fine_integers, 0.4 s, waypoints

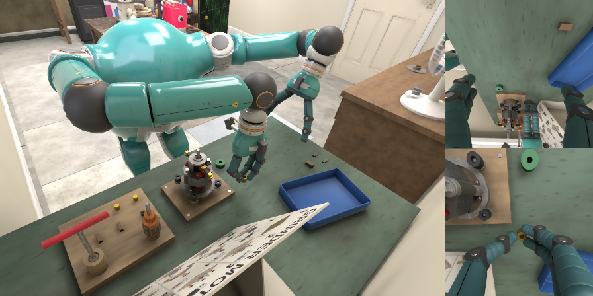R 533 42 70, 0 0 -100, -12 99 0, 6, tips 0 -10 146, 12 12 147, -12 13 147. L 470 225 131, 5 -42 -91, 99 11 0, 126, tips 0 75 145, 12 -74 147, -12 -74 147. Base. Camera 854 -263 526, -62 45 -65, 54 84 7
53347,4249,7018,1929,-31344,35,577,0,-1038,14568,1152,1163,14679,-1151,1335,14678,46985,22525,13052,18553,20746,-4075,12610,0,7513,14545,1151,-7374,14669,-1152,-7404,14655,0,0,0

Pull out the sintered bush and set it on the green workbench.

54371,6028,2130,1928,-31411,-32,0,0,-468,14356,1152,736,14525,-1151,836,14504,46995,22506,13054,18546,20737,-4088,12610,0,7514,14544,1151,-7404,14655,-1151,-7404,14655,10,1,0
